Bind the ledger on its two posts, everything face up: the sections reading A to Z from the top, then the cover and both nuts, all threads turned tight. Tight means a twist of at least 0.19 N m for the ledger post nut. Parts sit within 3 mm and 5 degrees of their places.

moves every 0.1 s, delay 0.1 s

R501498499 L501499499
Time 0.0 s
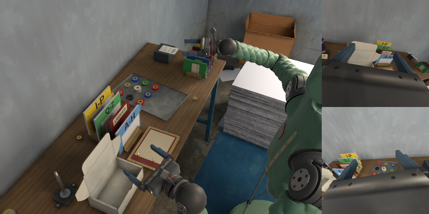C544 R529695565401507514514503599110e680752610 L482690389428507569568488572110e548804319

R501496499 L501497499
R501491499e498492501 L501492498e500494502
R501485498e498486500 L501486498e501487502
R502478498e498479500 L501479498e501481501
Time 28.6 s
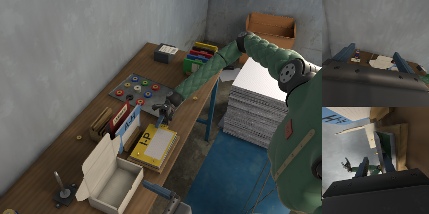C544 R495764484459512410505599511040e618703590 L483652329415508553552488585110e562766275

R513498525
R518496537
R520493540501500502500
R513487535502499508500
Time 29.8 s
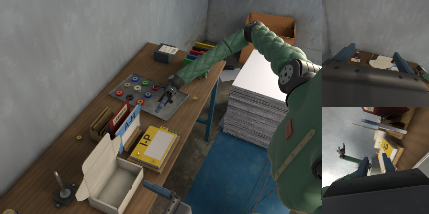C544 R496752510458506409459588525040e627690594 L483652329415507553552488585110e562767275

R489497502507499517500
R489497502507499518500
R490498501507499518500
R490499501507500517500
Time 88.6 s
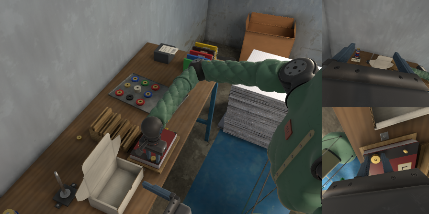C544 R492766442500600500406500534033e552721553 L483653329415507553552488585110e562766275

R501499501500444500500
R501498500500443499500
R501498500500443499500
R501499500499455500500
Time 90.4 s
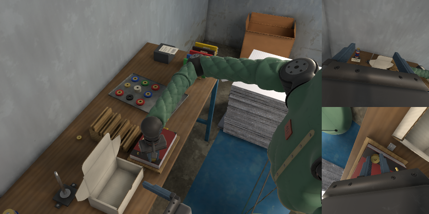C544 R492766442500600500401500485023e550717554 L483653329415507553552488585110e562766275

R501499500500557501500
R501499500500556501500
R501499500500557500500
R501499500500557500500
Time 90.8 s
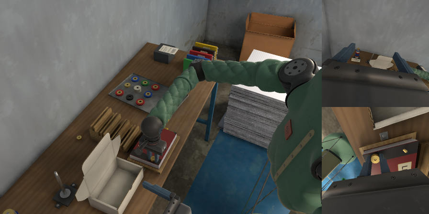C544 R492766442500600500416500555023e552722553 L483653329415507553552488585110e562766275

R501499500500556500500
R501499500501556500500
R501499500501557500500
R501499500501557501500
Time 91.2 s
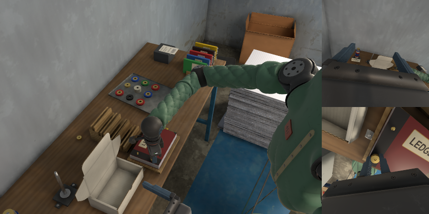C544 R492766442500600500483500599023e555730550 L483653329415507553552488585110e562766275

R501499501500556501500
R501499501500557501500
R501500501500558500500
R501500501501558500500
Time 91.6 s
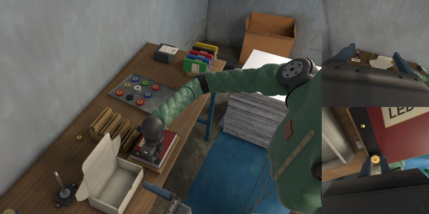C544 R491766442500600500568501574024e559741545 L483653329415507553552488585110e562766275

R501500501501557500500
R501500500500557500500
R502500500500557500500
R502500500501545500520
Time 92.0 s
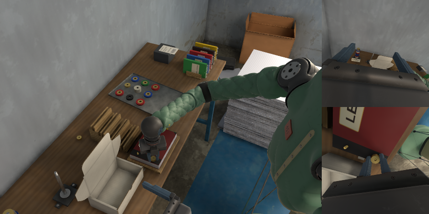C544 R491766442500600500599500512024e562748540 L483653329415507553552488585110e562766275

R502500500501524500500
hold
hold
hold
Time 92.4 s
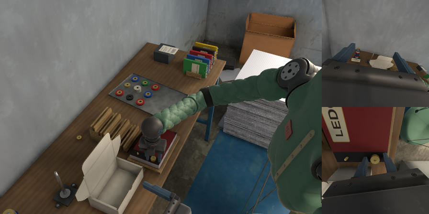C544 R492766442500600501598500480044e564754536 L483653329415507553552488585110e562766275

hold
R499476501500499501500e483477511
R498455502500497502500e470452523
R492449504500492505500e468439528
R488459505501487508500e475441527
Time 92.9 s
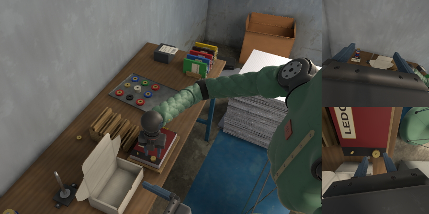C544 R490753443497600501599503486044e555738544 L483653329415507553552488585110e562766275

R485463507501484509500e481447523
R484466508501483509500e488462515
R483467508501483509500
R482471507502484509500
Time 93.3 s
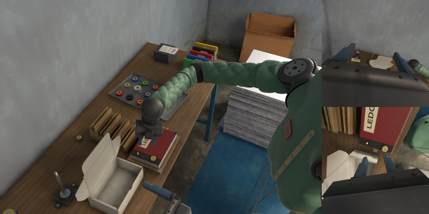C544 R484740445485599501599515507044e550723551 L483653329415507553552488585110e562766275

R479473508503483509500
R476476510504483508500
R473480512504483507500
R471485514505483506500
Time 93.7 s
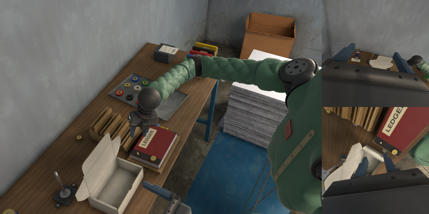C544 R474730449473596500592526531044e548715554 L483653329415507553552488585110e562766275

R468489515506483506500
R466491515507483505500
R465493516507483505500
R464495516507483504500
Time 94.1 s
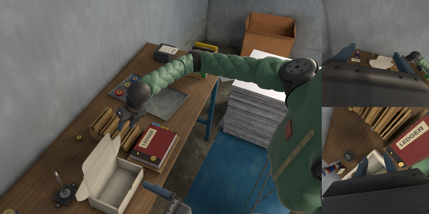C544 R460726455466594501579528555044e547709555 L483653329415507553552488585110e562766275

R463496517507482504500
R464496516507483503500
R464496516507483502500e491488497
R464498516507482502500
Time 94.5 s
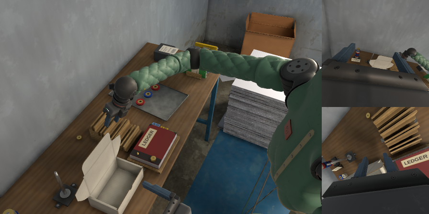C544 R444725462461592501561525575044e545704556 L483653329415507553552488585110e562766275

R464499517507482501500
R465501516507483500500
R465500516508483499500
R465502517508482499500
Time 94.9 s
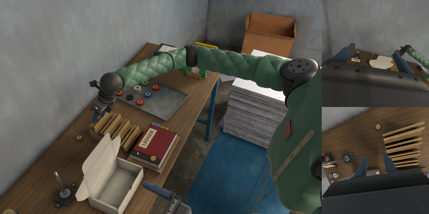C544 R427726469461592501537515592044e540699553 L483653329415507553552488585110e562766275

R466503516507482498500
R468505515507483497500
R470508514507483497500
R474512512506483496500
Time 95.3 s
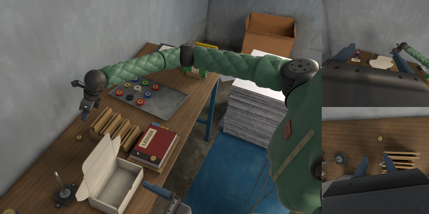C544 R412729475465594501512504599044e534695548 L483653329415507553552488585110e562766275

R478518511505482495500
R482522510504483494500
R486526507504483493500
R489528506503483492500
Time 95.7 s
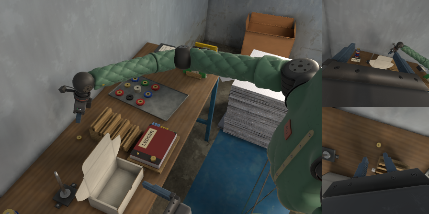C544 R404739479474596499487497599044e529696542 L483653329415507553552488585110e562766275

R492530505502483492500
R493532505502484491500
R494532504502484491500
R494532504502484491500
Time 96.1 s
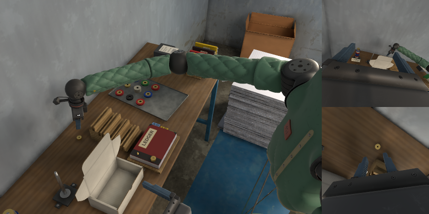C544 R400751481485599498466497594044e526697536 L483653329415507553552488585110e562766275

R494532505502484492500
R494530504502484492500
R496522504502489494500
R499512502502493497500
